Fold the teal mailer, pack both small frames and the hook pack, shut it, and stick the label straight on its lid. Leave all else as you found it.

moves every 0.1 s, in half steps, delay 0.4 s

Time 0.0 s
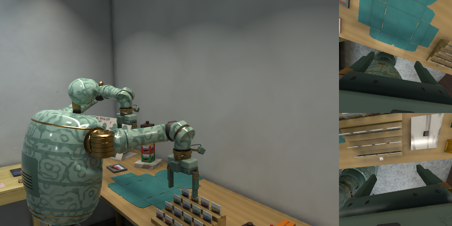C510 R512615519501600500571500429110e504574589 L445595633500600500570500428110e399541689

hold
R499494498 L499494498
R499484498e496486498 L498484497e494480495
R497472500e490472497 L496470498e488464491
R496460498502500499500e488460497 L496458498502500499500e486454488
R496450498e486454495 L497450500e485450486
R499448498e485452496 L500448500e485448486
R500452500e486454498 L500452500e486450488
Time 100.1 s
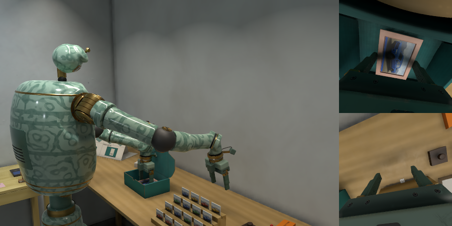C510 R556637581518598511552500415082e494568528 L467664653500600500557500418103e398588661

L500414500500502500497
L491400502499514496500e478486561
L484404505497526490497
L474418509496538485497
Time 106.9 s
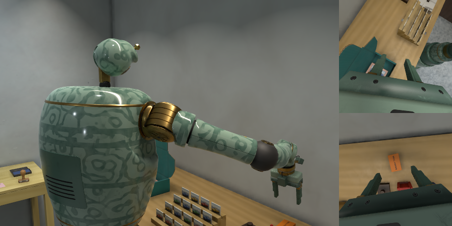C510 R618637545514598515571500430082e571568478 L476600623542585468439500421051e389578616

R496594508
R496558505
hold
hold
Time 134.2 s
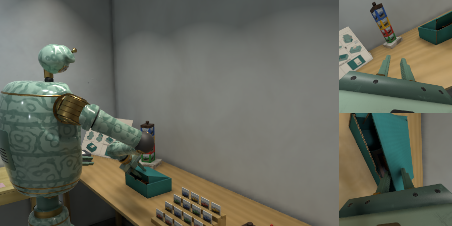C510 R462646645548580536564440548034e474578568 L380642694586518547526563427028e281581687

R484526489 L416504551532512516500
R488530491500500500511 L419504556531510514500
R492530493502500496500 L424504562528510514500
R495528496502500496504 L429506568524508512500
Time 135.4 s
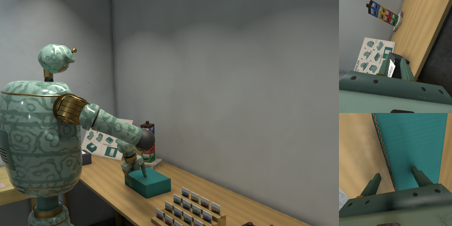C510 R457655641523596517577471557083e473579569 L329647734591521537487597478028e277566692

R576462495522490513500
R581470494525490514478 L502500499
R581470494525490514500
R581468494526490515477
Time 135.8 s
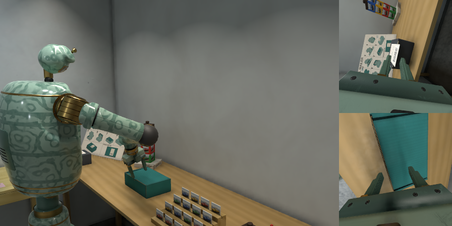C510 R462641641520595524577470557055e479571560 L322648744591522536482597486025e279571692

R581470494526490515500
R564476495520492510500
R530488497510496503500
hold
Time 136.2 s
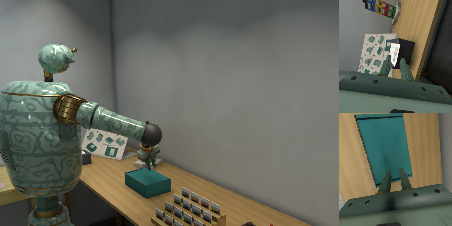C510 R480634639507591542576468557009e482568544 L322648744591522536482597486025e279571692

hold
hold
hold
hold
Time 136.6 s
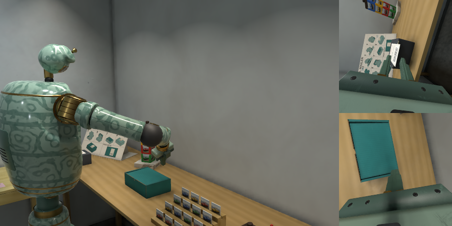C510 R490630639500585552576466556000e482567540 L322648744591522536482597486025e279571692

hold
hold
R499500498 L520506513
L541512524
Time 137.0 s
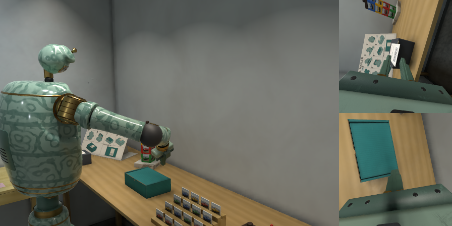C510 R490630639500585552576466556000e482567540 L322648744591522536482597486025e279571692

L542512523
R500500500 L535508516
L519504508
L506500501
hold
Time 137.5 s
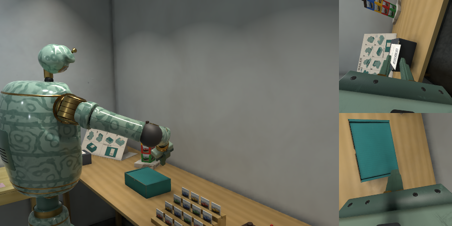C510 R490631639500585552576466556000e482567540 L329650748591522536482597486025e282574692

hold
hold
L500500500500500500475
hold
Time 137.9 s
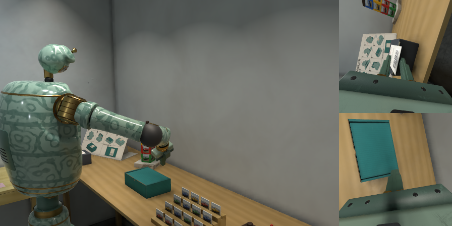C510 R490631639500585552576466556000e482567540 L331650749591522536482597486025e283575692

hold
hold
L500490500
L501470502
L504442502
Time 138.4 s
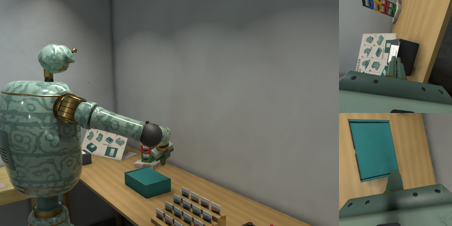C510 R490631638500585552576466556000e482567540 L331650749591522536482597486000e283575692

L506418501
L520414490
L544428469
L563454450
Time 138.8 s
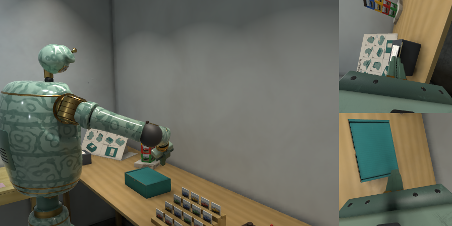C510 R490631639500585552576466556000e482567540 L332645749591522536482597486000e280567694

L575480436
L580496430
L580500430
L580502430
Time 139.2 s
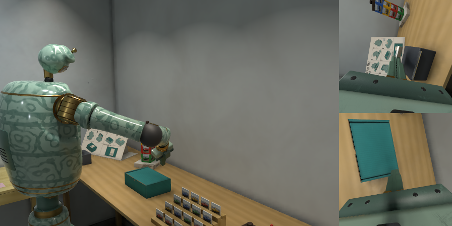C510 R490631639500585552576466556000e482567540 L338629745590522536481597486000e278549698

L582502429
L582500429
L581500432
L580502430
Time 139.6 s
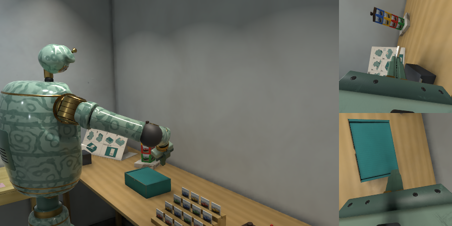C510 R490631639500585552576466556000e482567540 L356628730590522536482597486000e279550698

L580502430500502500500e515560494
L580500430e520564493
L580500430e527572490
L580502430e532576486
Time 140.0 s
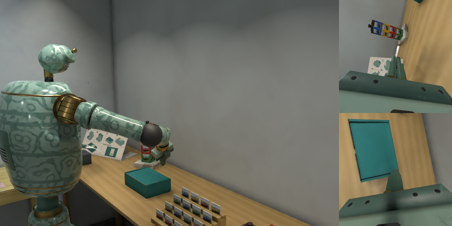C510 R490631639500585552576466556000e482567540 L374628715591522536482597486000e280560696

L581500432e540578483
L580500430e547578480
L580502430e556578478
L578500431
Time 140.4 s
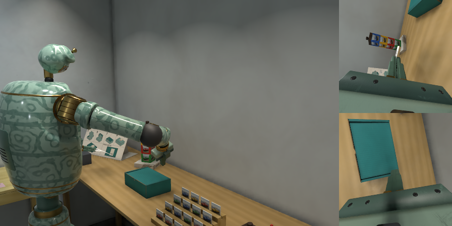C510 R490631639500585552576466556000e482567540 L392628699591522536482597486000e285576694

L578502431500502500500
L580500430
L580500430e580560463
L580500430e583552460
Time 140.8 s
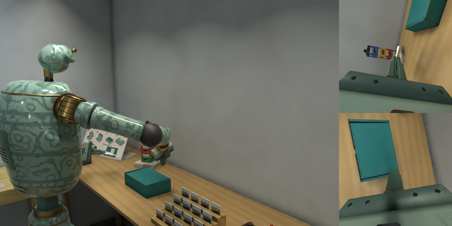C510 R490631639500585552576466556000e482567540 L409629684591522535482597486000e297593689

L580502430e584546455
L578502431500502500500
L578500431
L578500431
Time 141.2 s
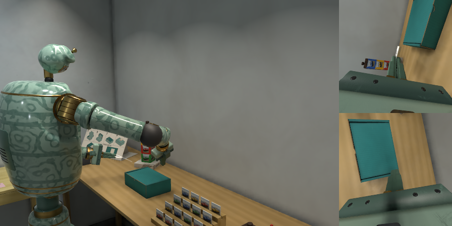C510 R490631639500585552576466556000e482567540 L427629669591522535482597486000e315607680

L581502432
L575518444e580508450
L564544462
L543546480
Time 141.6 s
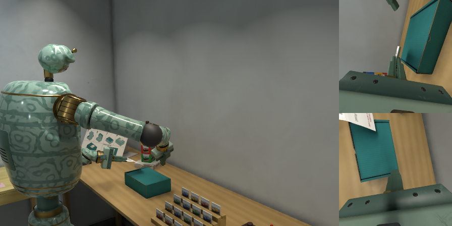C510 R490631639500585552576466556000e482567540 L445629653591522534482597487000e333615668

L517526492
hold
L497500502
hold
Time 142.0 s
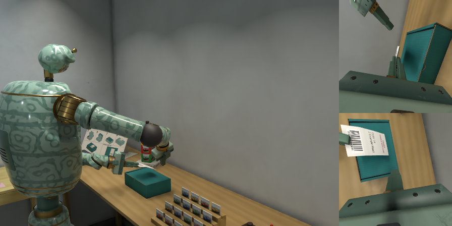C510 R490631639500585552576466556000e482567540 L461635642591522534482597487000e347616658

hold
hold
L500500503
hold
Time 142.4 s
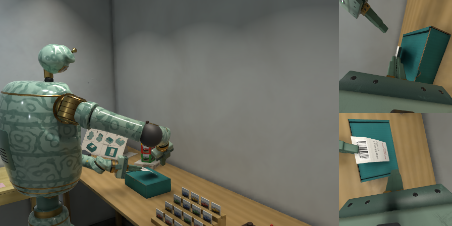C510 R490631639500585552576466556000e482567540 L462636642591522534482597486000e348616658

hold
hold
R484514525e501504524 L499516498
R470528550 L500530500
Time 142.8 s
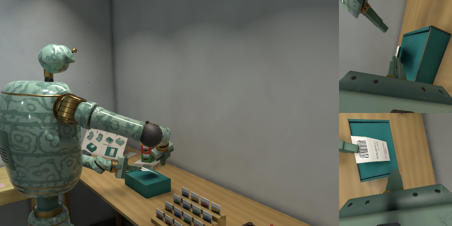C510 R490631639500585552576466556000e482567540 L462637642591522534482597486000e348616658

R464534559500502500500 L500532503
R463534558 L498528501
R465534556 L499526498
R467534552 L500524500
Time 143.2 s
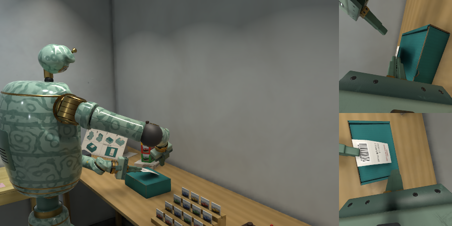C510 R487634644500585552576466556000e482568545 L462640642591522534482597486000e348616657

R478544534 L500514500
R493552510 L500504500
R499544498
R500528497
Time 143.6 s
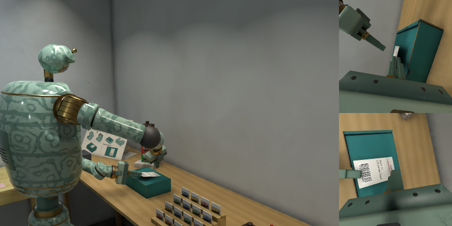C510 R479642656500585552576466555000e478574558 L462646643591522534482597486000e349616656

hold
R502508499 L500500500500500500516
hold
hold
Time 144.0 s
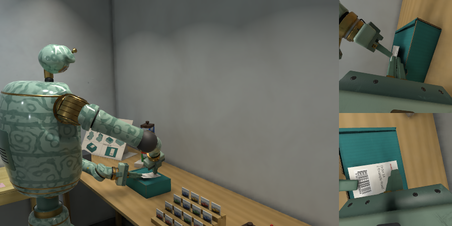C510 R478650658500585553576466555000e476579561 L462647643591522534482597486000e349616656

hold
L495500496
L472498479
L443494468
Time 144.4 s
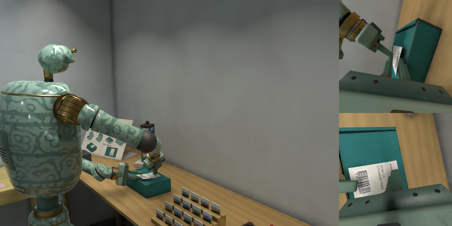C510 R478650658500585553576466555000e476579561 L462646643591522534482597486016e349616656

L439476506e445504526
R502504499 L445462554500500500506e442490559
R502488499 L449454576e438482571
R496470495 L447452580500500500509e438478571
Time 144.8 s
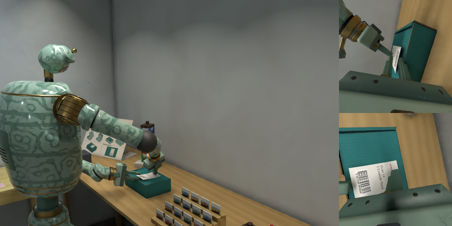C510 R478650658500585553576466555000e476579561 L456646639591522534482597486016e344618655

R472472479 L447452580e440472570
R451488464 L449452578502500499509e442464566
R462506473 L450452580e442458563
R487514490 L454456575e446456555
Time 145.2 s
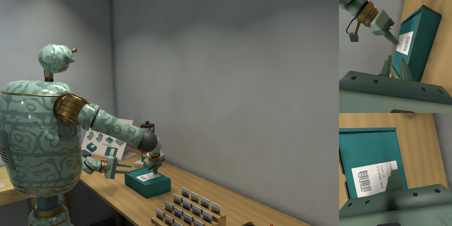C510 R478648658500585552576466555000e476577560 L444637653591523534481597486031e330614669

R499518498 L472474546e467472532
R500516500 L491492514
R499516498 L500498500
R499512498
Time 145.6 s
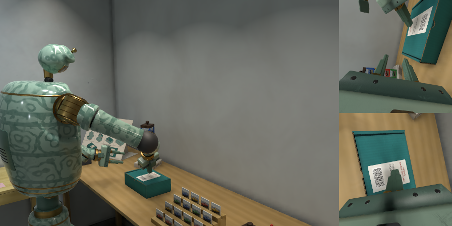C510 R471648652501585552576466555000e477578555 L433627670592522534481597487040e317606683

R500488500 L500500500
R495470496
R472472479
R448488461
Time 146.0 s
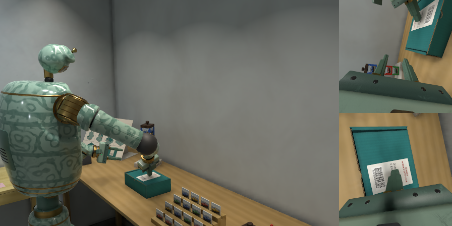C510 R471650652500585553576466555000e476580555 L432626671592522534482597487040e316604684

R460504470
R486514491
R498520501
R498518501
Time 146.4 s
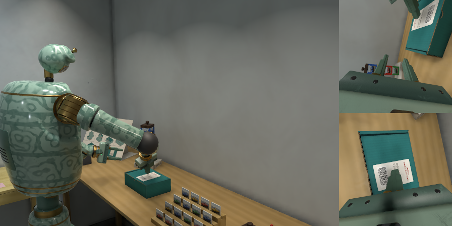C510 R465646648500585552576466555000e477579551 L432626672592522534482597487040e316604684

R499516498
hold
R502468496
R506428485500500500515
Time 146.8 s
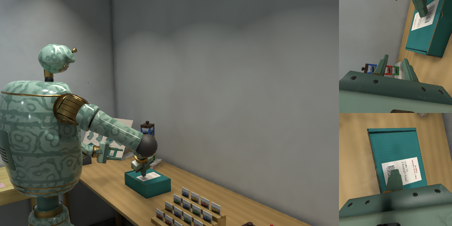C510 R464650647500585552576466555000e476581550 L432626672592522534482597487040e316604684

R517418460
R525428436500500500525
R530434427
R534438425500500500512
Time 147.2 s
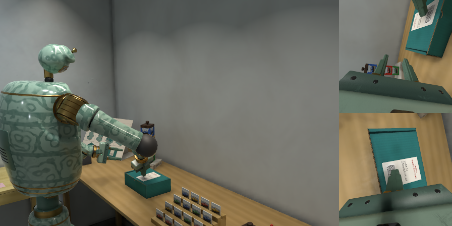C510 R464643646500585552576466555003e478578548 L432626672592522534482597487040e316604684

R534438425
R529442428
R516464455
R506486485
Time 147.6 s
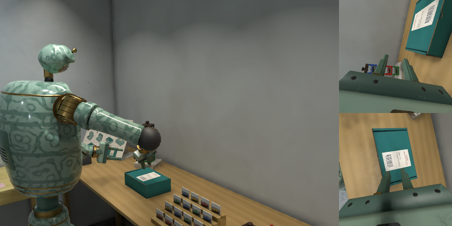C510 R471629631501585553576465555040e481567532 L432626672592522534482597487040e316604684

hold
hold
hold
hold
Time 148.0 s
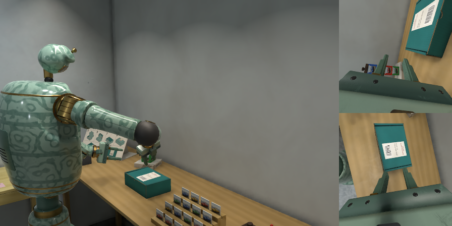C510 R474621621501585553576465555040e480560521 L432626672592522534482597487040e316604684

R500500500
L499500498
hold
hold
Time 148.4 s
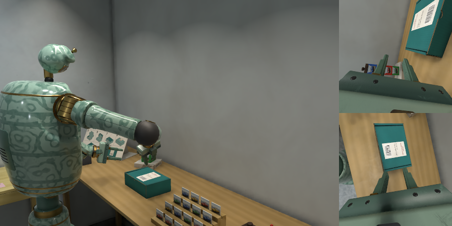C510 R475621621501585553576466555040e480560521 L432626672592522534482597487040e316604684

hold
L500498500
hold
hold
hold
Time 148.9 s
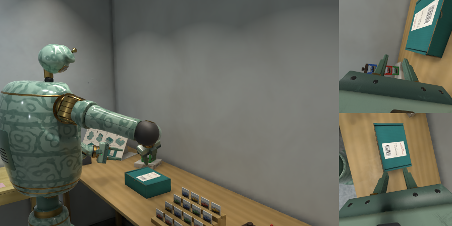C510 R475621621501585553576466555040e480560521 L432626671592522534482597487040e316604684

hold
hold
hold
hold
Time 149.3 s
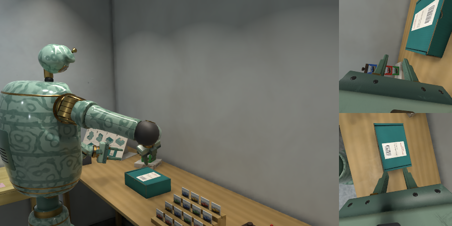C510 R475621621501585553576466555040e480560521 L432626671592522534482597487040e316604684

hold
hold
hold
hold
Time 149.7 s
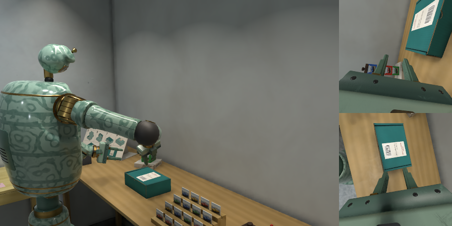C510 R475621621501585553576466555040e480560521 L432626671592522534482597487040e316604684

done
